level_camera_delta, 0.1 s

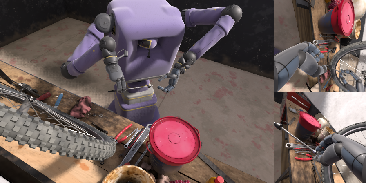R -39 536 546, 10 98 -17, 30 -19 -93, 10, tips 17 27 105, 26 53 107, 7 53 107. L 153 545 608, -95 1 -33, -17 -86 48, 23, tips 17 -22 104, 26 -61 106, 7 -61 106. Camera 757, 5 71 71, 100 -7 0

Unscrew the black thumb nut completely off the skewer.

R500500500500500500490t505535481i500476486m500485493 L492500496484500495494t500499500i500502500m500500500
